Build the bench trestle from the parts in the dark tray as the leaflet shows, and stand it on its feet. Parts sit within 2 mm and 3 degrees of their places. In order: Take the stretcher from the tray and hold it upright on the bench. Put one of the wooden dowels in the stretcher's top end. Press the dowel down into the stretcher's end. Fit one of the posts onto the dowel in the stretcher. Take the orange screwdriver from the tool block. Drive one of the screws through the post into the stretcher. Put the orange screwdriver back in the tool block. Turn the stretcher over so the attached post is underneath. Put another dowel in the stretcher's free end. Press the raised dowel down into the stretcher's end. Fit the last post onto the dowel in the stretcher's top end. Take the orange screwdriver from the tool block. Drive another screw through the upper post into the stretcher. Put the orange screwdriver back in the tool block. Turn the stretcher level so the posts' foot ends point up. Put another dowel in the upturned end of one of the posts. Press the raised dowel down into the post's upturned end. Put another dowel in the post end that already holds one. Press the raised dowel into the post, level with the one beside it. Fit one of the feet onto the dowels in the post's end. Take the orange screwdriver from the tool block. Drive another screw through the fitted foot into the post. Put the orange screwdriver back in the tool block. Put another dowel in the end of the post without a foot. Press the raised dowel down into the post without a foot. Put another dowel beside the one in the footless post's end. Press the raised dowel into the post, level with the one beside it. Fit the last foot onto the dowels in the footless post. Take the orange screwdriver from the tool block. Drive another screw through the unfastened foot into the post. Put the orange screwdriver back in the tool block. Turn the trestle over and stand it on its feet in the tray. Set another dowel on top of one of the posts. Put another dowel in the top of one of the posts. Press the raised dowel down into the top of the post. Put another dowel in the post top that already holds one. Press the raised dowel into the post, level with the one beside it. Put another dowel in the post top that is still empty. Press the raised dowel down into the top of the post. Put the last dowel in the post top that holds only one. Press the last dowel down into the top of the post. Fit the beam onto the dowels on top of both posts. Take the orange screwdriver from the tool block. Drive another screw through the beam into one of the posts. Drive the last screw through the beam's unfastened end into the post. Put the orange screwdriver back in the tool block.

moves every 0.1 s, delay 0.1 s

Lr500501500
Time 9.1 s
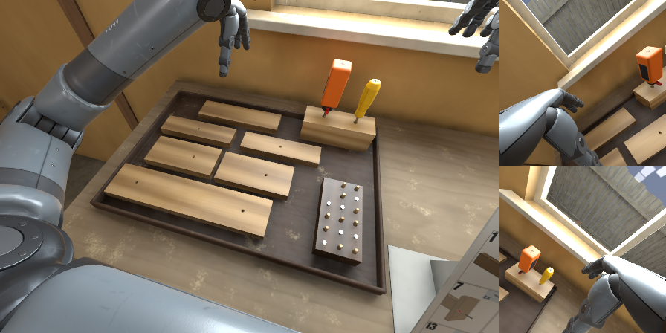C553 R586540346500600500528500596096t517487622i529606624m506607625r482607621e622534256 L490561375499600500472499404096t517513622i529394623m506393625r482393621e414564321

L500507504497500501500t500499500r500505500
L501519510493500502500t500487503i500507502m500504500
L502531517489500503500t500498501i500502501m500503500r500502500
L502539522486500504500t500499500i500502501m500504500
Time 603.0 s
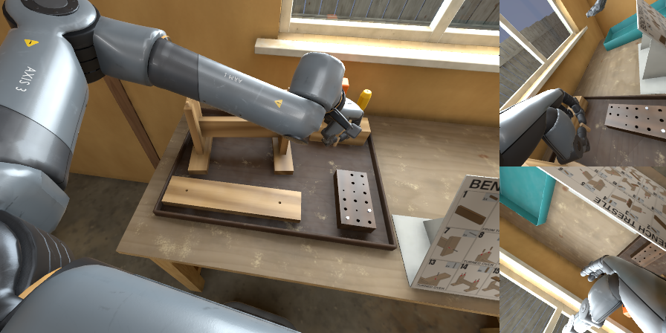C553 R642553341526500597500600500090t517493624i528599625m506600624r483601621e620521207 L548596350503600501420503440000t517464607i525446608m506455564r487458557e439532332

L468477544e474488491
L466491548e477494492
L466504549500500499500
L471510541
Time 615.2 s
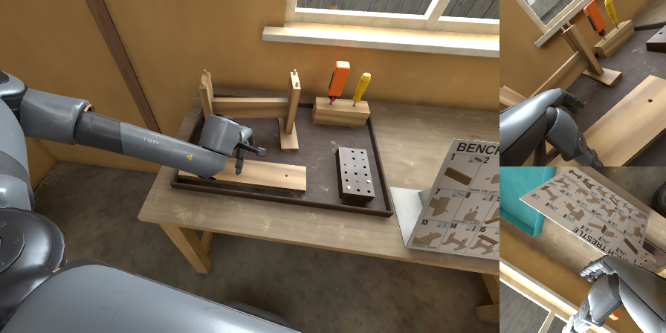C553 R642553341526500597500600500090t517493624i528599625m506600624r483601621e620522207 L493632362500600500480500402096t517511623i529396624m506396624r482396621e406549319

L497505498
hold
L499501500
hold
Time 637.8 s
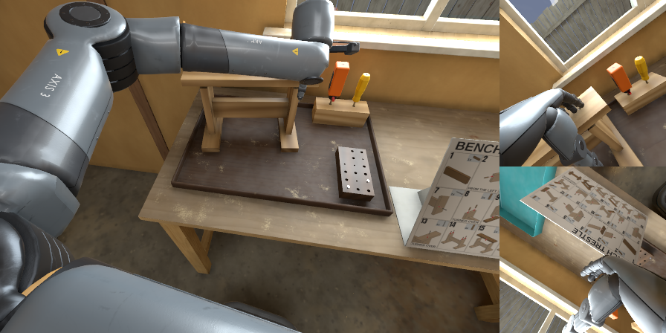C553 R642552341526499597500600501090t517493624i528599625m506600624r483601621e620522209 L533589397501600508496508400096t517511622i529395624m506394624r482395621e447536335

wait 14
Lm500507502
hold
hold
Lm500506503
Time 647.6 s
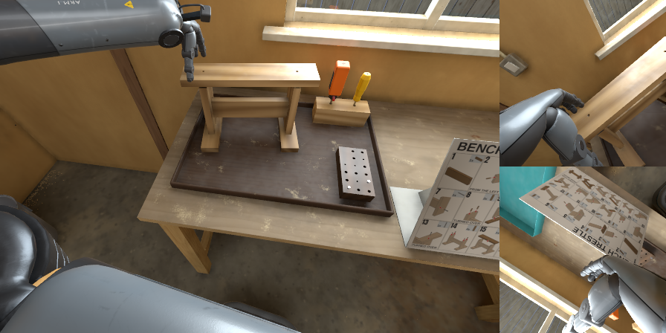C553 R641553341526500597500600500090t517493624i528599625m506600624r483601621e620522208 L462577396500600500495500400096t517511622i529395624m506395625r482395621e396526307

B503500492
B508500477
R502501500 L502501501 B513499459
L505501502 B517499444
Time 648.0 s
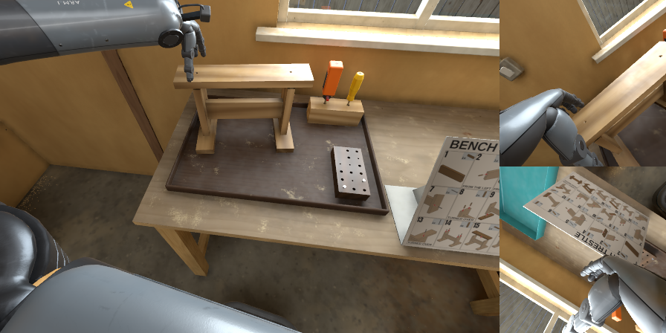C553 R642552341526500597500600500090t517493624i528599625m506600624r483601621e621522209 L463577396501600500495500400096t517511622i529395624m506395625r482395621e396527305

B521499436
R503501499 Le501496500 B523499433
L501500500 B522499435
B520499441
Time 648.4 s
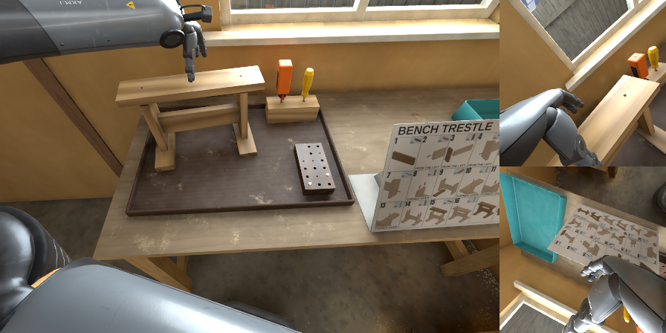C553 R642553341526500597500600500090t517493624i528599625m506600624r483601621e619522207 L463578396500600500495500400096t517511622i529395624m506395625r482395621e396526307

B516499453
R499499499 L498499499 B511499468
R498499500 B505500486
R496499500 L496499498
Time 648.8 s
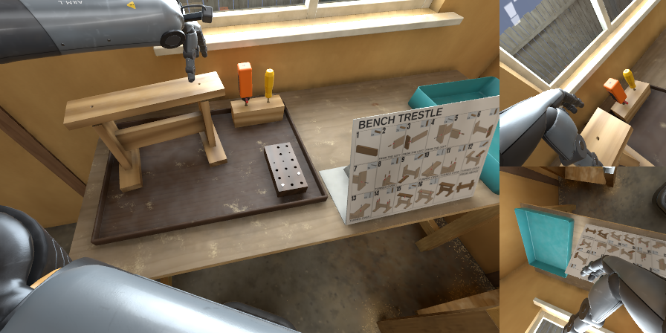C553 R642553341526500597500600500090t517493624i528599625m506600624r483601621e619522207 L463578396500600500495500400096t517511622i529395624m506395625r482395621e396526307

R496498500
hold
hold
hold
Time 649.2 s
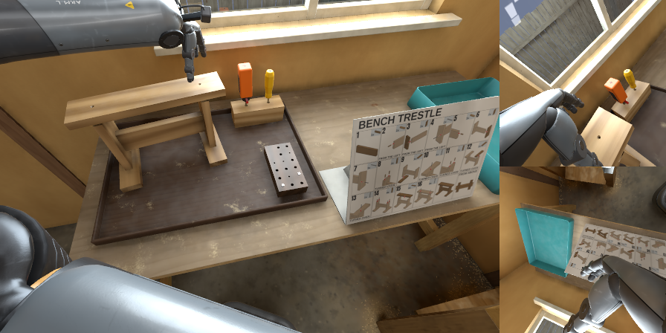C553 R642553341526500597500600500090t517493624i528599625m506600624r483601621e620522208 L463578396500600500495500400096t517511622i529395624m506395625r482395621e397526307

hold
hold
hold
hold
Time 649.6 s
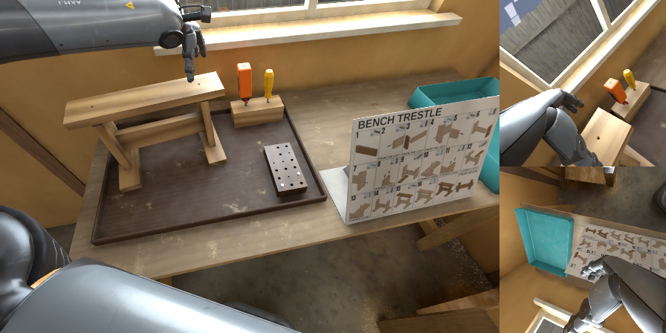C553 R641553341526500597500600500090t517493624i528599625m506600624r483601621e620522208 L463578396500600500495500400096t517511622i529395624m506395625r482395621e396526307

hold
hold
hold
hold
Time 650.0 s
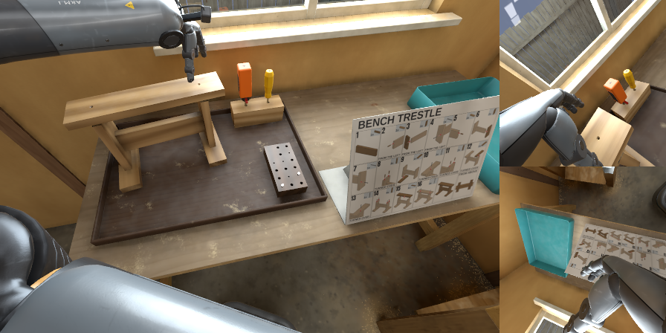C553 R641553341526500597500600500090t517493624i528599625m506600624r483601621e620522207 L463578396500600500495500400096t517511622i529395624m506395625r482395621e396526307

hold
hold
hold
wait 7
L506502505500499500500t500491501i499507501m500503500r500503500
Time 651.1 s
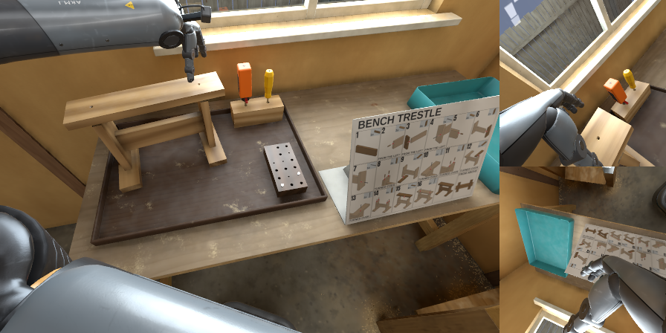C553 R641553341526500597500600500090t517493624i528599625m506600624r483601621e620522207 L463578396500600500495500400096t517511622i529395624m506395625r482395621e396526307

L512504510500497500500t500486501i499513501m500509500r501508500
L517506514500496500500t500484501i499514501m500512500r501511500
L521506517500495500500t500493500i499511500m500512500r501511500
L523506518500495500500t500494500i500505500m500511500r501511500
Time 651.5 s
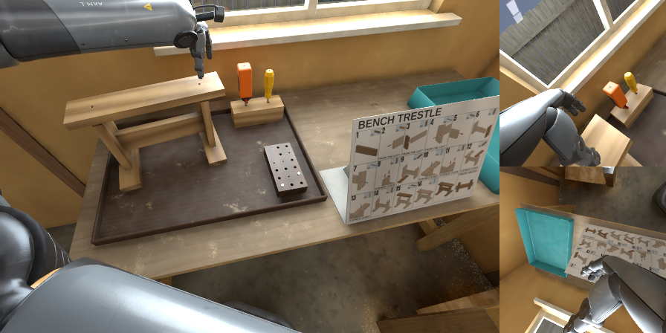C553 R641553341526500597500600500090t517493624i528599625m506600624r483601621e620522208 L468580401500600500499500400072t517496623i528409625m506405625r483405621e401527312

L522506518500495500500t500497500i500503500m500505500r500504500
L521506518501495500500t500496500i500501500m500499500r500504500
L522505518501495500500t500499500i500501500m500501500
L522505518501496500500i500501500m500502500
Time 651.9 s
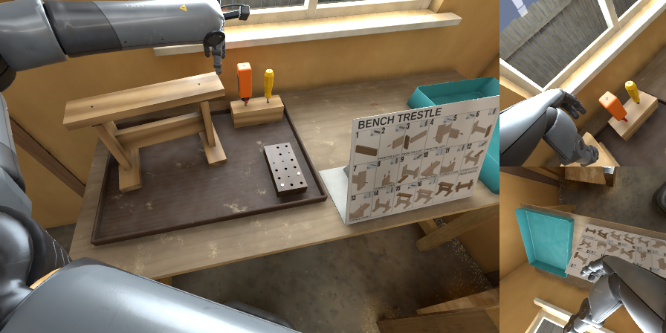C553 R641553341526500597500600500090t517493624i528599625m506600624r483601621e620522208 L478583409500600500507500400063t517492623i527413625m506411625r484412621e411530321

L522505517500496500500e528503515
L522506517500495500500
L522507517501495500500
L521509517501495500500
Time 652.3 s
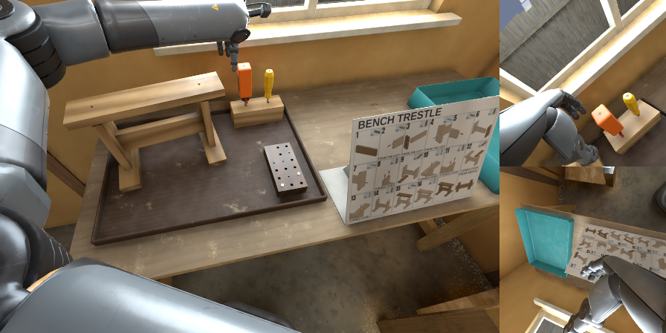C553 R641553341526500597500600500090t517493624i528599625m506600624r483601621e620522207 L486585415500600499513499401062t517492623i527414625m506414625r484413621e423533328

L520509517501495500500
L515507513
L510504508501498500500
L505502504
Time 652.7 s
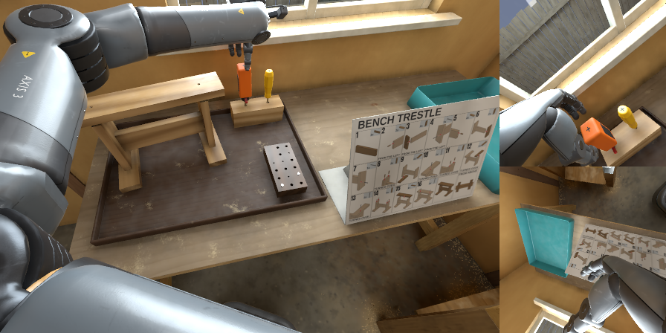C553 R641553341526500597500600500090t517493624i528599625m506600624r483601621e620522207 L494589423500600500520500402062t517492623i527414625m506414625r484413621e436536332

L502501501500499500500
hold
hold
hold
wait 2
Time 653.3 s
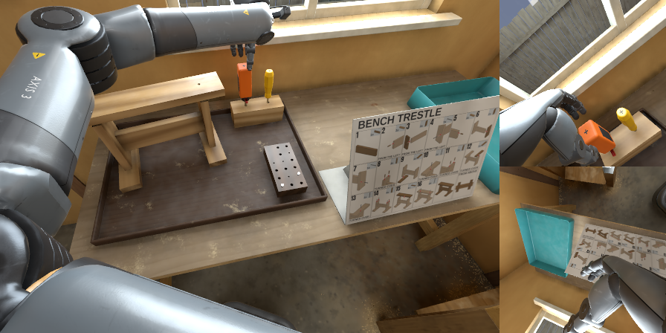C553 R641553341526500597500600500090t517493624i528599625m506600624r483601621e620522208 L496589424500600500521500402062t517492623i527414625m506414625r484413621e438537332

L499499500
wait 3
L496505501500501499500
L493511502
L493518503501501499500
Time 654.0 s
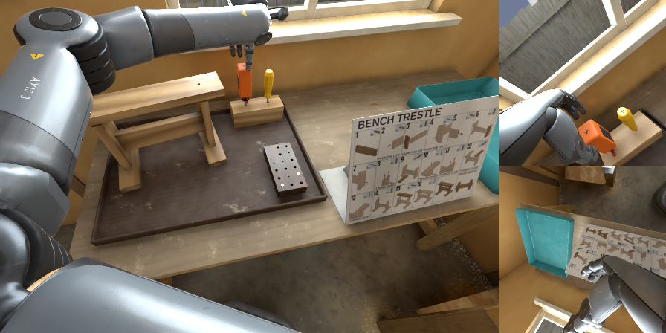C553 R641553341526500597500600500090t517493624i528599625m506600624r483601621e620522208 L494590424500600500520500402062t517492623i527414625m506414625r484413621e437537332

L495524503
L497529501e499508500
L500529500
L501529500
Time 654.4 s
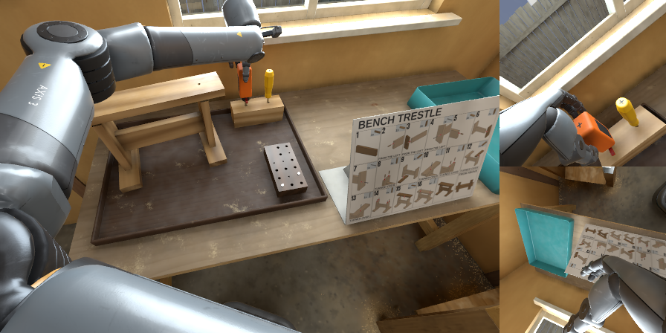C553 R641553341526500597500600500090t517493624i528599625m506600624r483601621e620522207 L493601425501600501520500402062t517492623i527414625m506414625r484413621e436541332

L501529500
L500523500
L500515501
L500508500
